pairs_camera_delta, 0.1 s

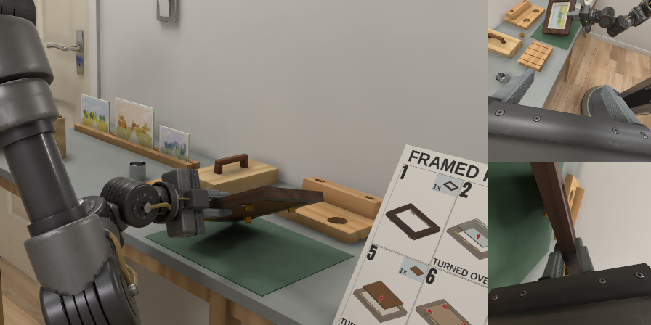R -38 76 1231, 69 7 72, -13 -97 21, 19. L -501 -207 1401, 68 70 -20, -55 30 -78, 110. Camera 525, 4 -96 -29

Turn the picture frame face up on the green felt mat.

R: position x=+2 y=+14 z=+8 rotation rx=+8.7 ry=+0.6 rz=+15.3 grip=-19 | L: position x=+0 y=+0 z=+0
